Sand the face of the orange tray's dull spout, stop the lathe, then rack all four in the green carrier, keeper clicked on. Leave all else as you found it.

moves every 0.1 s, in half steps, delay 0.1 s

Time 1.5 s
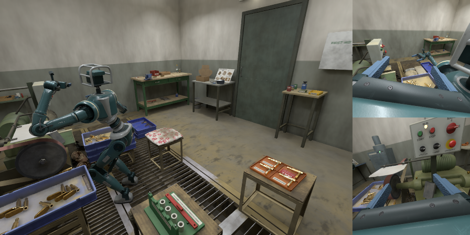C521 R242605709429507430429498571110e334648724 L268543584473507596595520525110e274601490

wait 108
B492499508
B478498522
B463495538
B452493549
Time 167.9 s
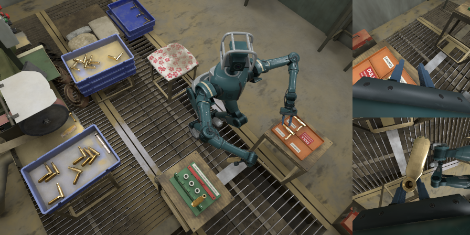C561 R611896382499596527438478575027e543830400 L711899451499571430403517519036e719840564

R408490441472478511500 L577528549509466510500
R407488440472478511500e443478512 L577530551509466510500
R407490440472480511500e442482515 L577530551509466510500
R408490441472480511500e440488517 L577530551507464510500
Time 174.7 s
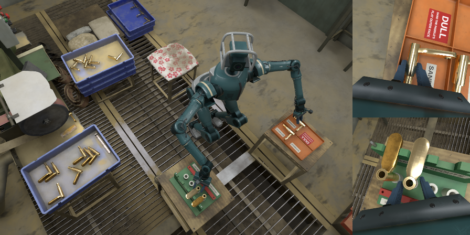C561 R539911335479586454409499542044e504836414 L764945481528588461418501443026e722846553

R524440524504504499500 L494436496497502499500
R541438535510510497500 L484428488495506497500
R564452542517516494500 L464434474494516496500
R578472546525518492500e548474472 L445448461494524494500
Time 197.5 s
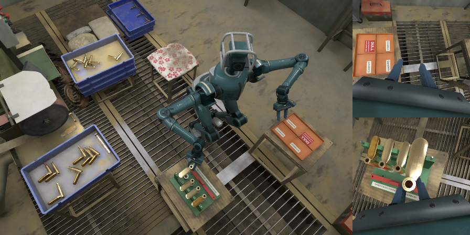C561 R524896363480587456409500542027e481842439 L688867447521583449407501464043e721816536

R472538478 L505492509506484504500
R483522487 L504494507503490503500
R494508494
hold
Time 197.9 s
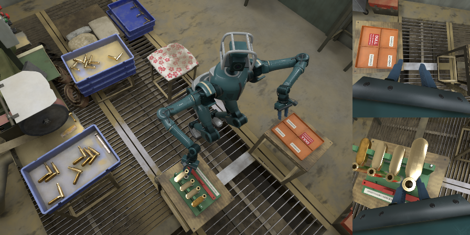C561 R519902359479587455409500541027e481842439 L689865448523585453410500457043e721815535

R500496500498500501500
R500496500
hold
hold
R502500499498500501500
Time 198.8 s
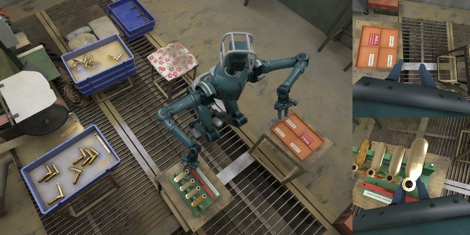C561 R520903359477584451410500543027e481842438 L689865448523585453410500457043e721815535

R499506498
R500506500496502501500
R500506500
R501508502
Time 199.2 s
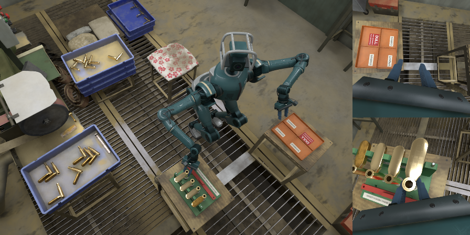C561 R520905358475583450411501545027e481842438 L689865448523585453410500457043e721815535

R502508499
R502506499
R500506500
R500508500
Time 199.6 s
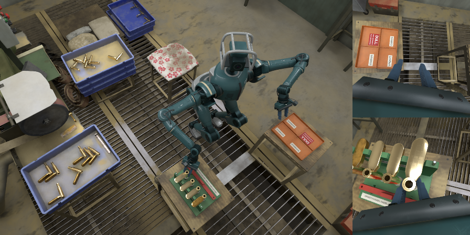C561 R520908358475583450411501545027e482842437 L689865448523585453410500457043e721815535

R500508500
R500508500
R500508500
R500508500
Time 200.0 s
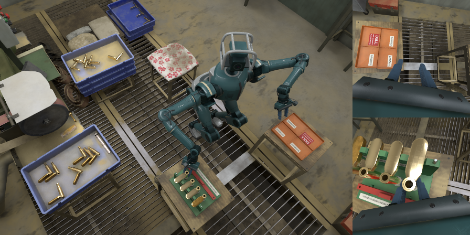C561 R520910358475583450411501545027e482842436 L689865448523585453410500457043e721815535

R501506502
R501506502
R502508499
R500508500
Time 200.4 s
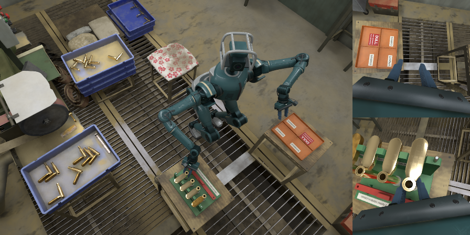C561 R520912358475583450411501545027e483842436 L689865448523585453410500457043e721815535

R500508500
R500506500
R500508500
hold
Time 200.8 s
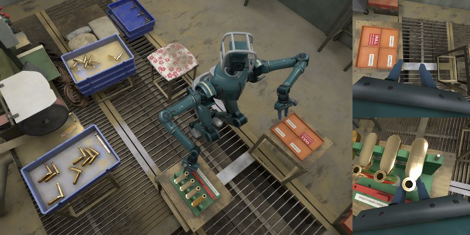C561 R520914358475583450411500545027e483842435 L689865448523585453410500457043e721815535

R500502500
R500500500
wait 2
R500502500500500500537
hold
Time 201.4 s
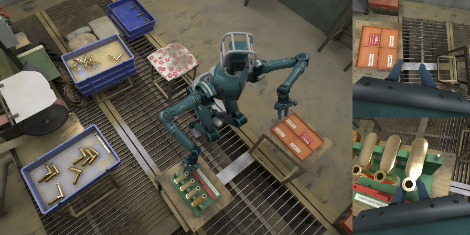C561 R520914358475583450411500545027e483842435 L689865448523585453410500457043e721815535

hold
hold
hold
hold
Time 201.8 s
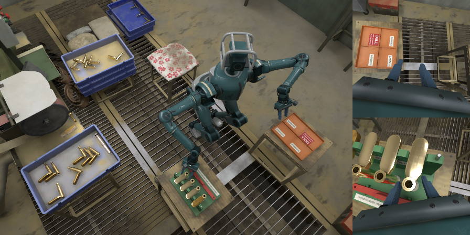C561 R520914358475583450411500545063e483842435 L689865448523585453410500457043e721815535

hold
hold
R501494504
R505482509
R510468511
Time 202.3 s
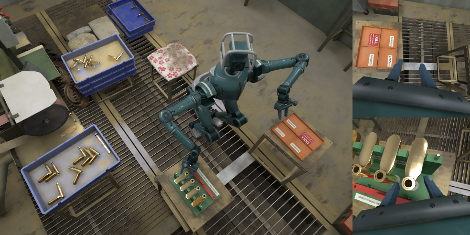C561 R520913359475583450411500545064e482842436 L689865448523585453410500457043e721815535

R513458515500502500500
R531462513502508499500
R558476504504520499500
R580490495505528496500
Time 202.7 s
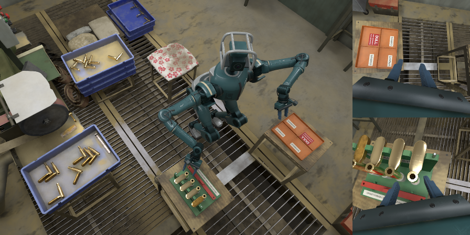C561 R528905362472583452414500551064e485840432 L689865448523585453410500457043e721815535

R589500490505532496500e582472409
R591506488505534496500e593468411
R592506487505536496500e600476419
R577518484505532496500
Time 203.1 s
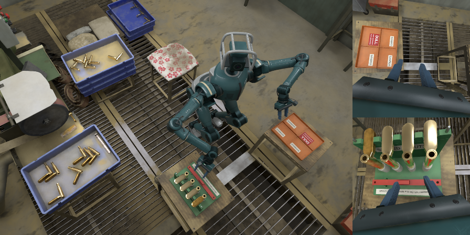C561 R547906359464586463429500571064e504835413 L689865448523585453410500457043e721815535

R550542480504524499500
R520552479502516499500
R496550482
R487536487
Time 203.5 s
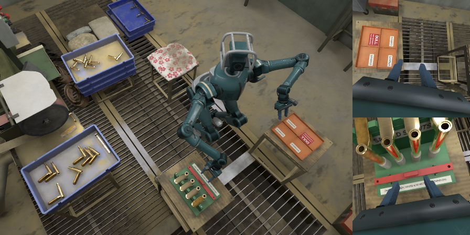C561 R553916355460587470439499580064e515837407 L689865448523585453410500457043e721815535

R491516492
hold
hold
hold
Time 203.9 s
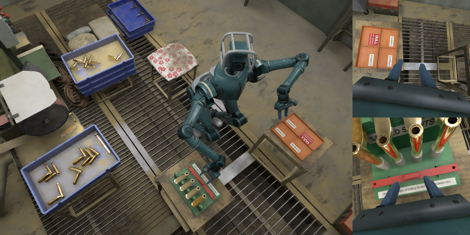C561 R552918354460587470439499579064e515838407 L689865448523585453410500457043e721815535

R500500500
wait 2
R491514497
R483528493
R482532491
R487528492499500498500
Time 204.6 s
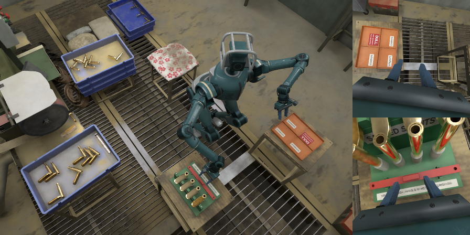C561 R549921353460587470439499579064e515840407 L689865448523585453410500457043e721815535

R489522491
R489520493
hold
hold
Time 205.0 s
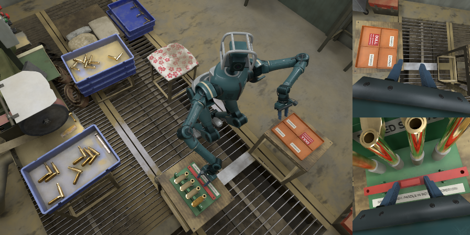C561 R547926352461587470439500579064e515842407 L689865448523585453410500457043e721815535

hold
R500502500500500500460
R500502500500500500460
R500502500500500500460
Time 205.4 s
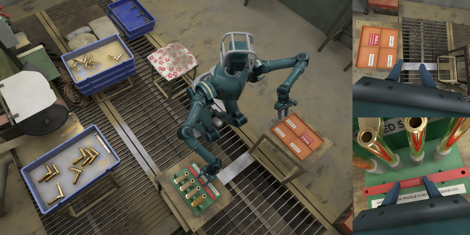C561 R547926351461587470439500579051e515842407 L689865448523585453410500457043e721815535

R500502500500500500460
R500502500500500500490
R500502500500500500490
R500492500500500500490
R500478500
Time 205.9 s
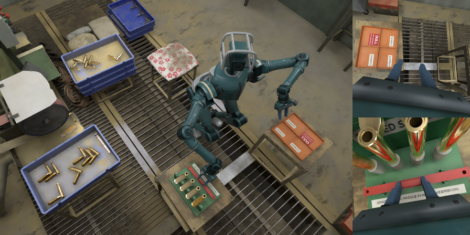C561 R547926352461587470439500579049e515842407 L689865448523585453410500457043e721815535

R500456500
R500438500e486472509
R499420498
R499404496
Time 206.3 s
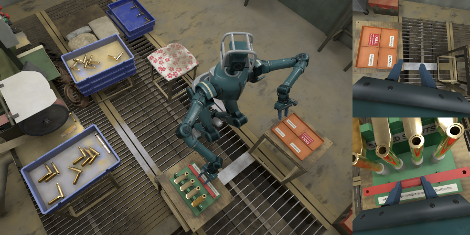C561 R547913351461587469439500579049e512837409 L689865448523585453410500457043e721815535

R486402488
R463410470501500502500
R443436453
R430468445
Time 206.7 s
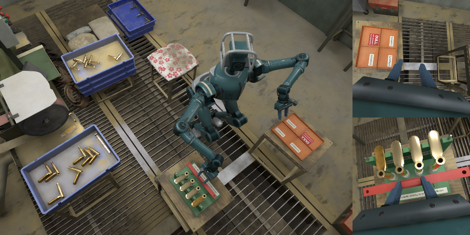C561 R540895346460587470439499579049e507832412 L689865448523585453410500457043e721815535

R432492446
R442506456e498500501
R464508472
R486502488
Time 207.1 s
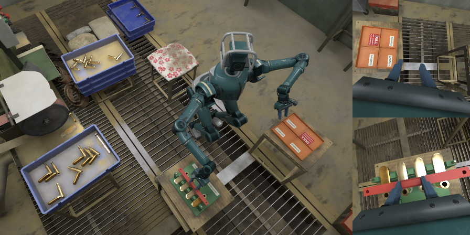C561 R528895336460587470439499579049e506833412 L689865448523585453410500457043e721815535

R497502497500500500500
R500500500
hold
hold
hold
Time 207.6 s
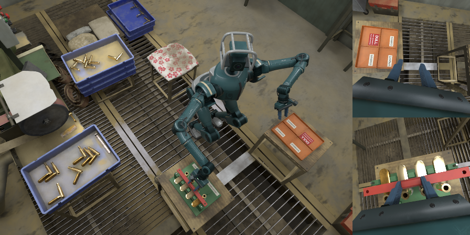C561 R528895336460587470439499579049e506833412 L689865448523585453410500457043e721815535

hold
R497500497
R494500494
R491500492
R492498494
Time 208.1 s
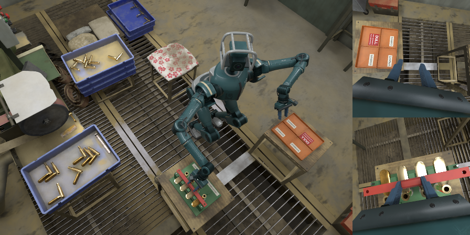C561 R527895335460587470439499579049e506833412 L689865448523585453410500457043e721815535

R492498494
R491500492
R491500492499500503500
R491500492
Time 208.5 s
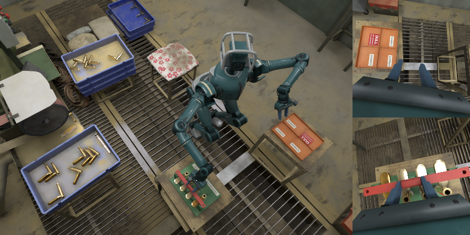C561 R525895333460587470439499579049e506833412 L689865448523585453410500457043e721815535

R492500494
R492502494
R494504496
R497508497
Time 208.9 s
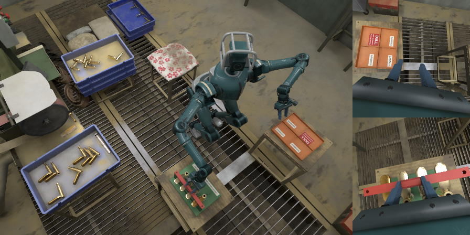C561 R523896332460586470439499579049e507833412 L689865448523585453410500457043e721815535

R500510500
R500510500
R500512500
R500514500
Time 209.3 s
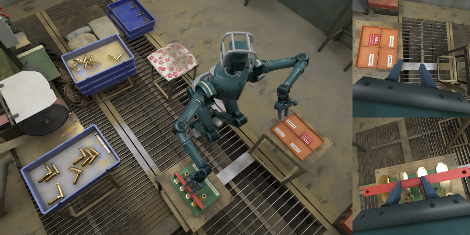C561 R523898332459586470439499579049e507834412 L689865448523585453410500457043e721815535

R500510500
R502510499
R502512499
R502516499
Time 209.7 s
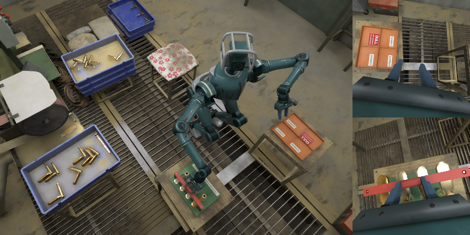C561 R523899332460586469439500579049e507834411 L689865448523585453410500457043e721815535

R500520500
R500524500
R502530499
R499504498500500500500
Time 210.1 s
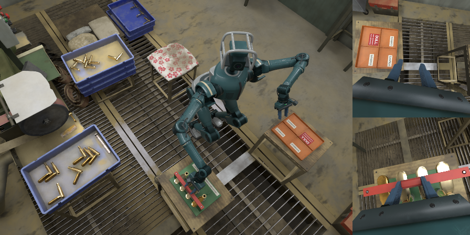C561 R523899332459586469439500580049e507835411 L689865449523585453410500457043e721815535

R502502499502500499500
hold
hold
hold
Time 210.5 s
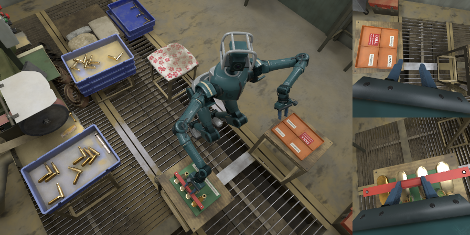C561 R523899332459586469439499580049e507835411 L689865448523585453410500457043e721815535

hold
hold
R504498499
R504494499
hold
hold
hold
R500498500500500500500
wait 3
R500500500500500500519
hold
hold
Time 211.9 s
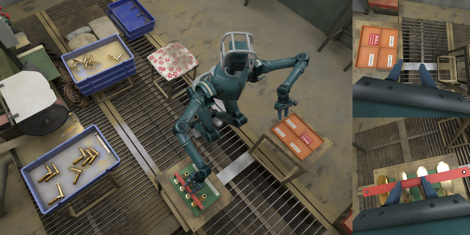C561 R523899332459586469439500579055e507835412 L689865448523585453410500457043e721815535

hold
hold
R500500500
R505492503
R513474508502500499500
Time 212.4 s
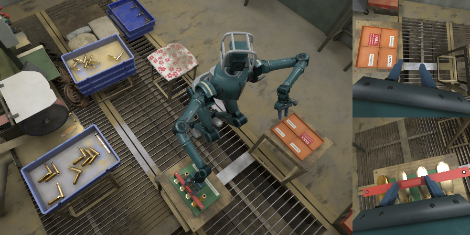C561 R523899332459586469439499580068e507835412 L689865448523585453410500457043e721815535

R521454514
R527436519
R531424524
R533414525
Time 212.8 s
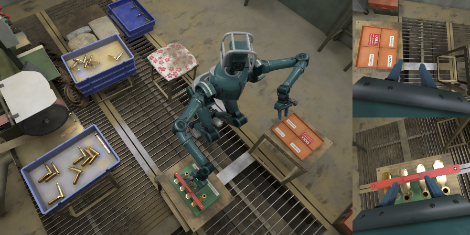C561 R528888335459586470439499579068e506831413 L689865448523585453410500457043e721815535

R530414522
R524428517
R517450513
R508476506
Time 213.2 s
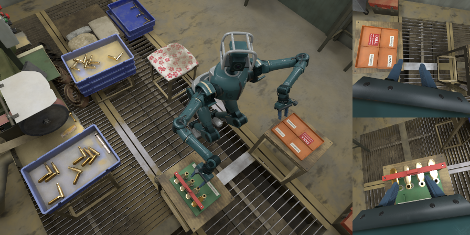C561 R534872340459586470439499579068e506827413 L689865448523585453410500457043e721815535

hold
hold
hold
hold
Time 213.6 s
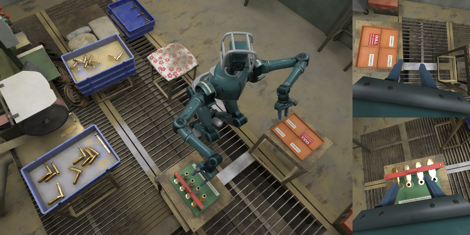C561 R534870340459586470439499580068e506827413 L689865448523585453410500457043e721815535

hold
hold
hold
hold
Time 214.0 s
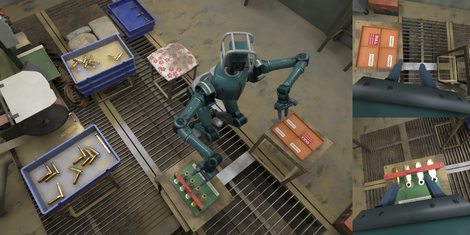C561 R534870340459586470439499580068e506827413 L689865448523585453410500457043e721815535

hold
hold
hold
hold
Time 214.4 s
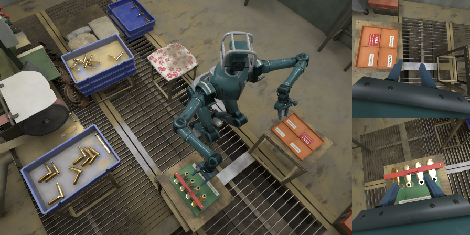C561 R534870340459586470439499580068e506827413 L689865448523585453410500457043e721815535

done
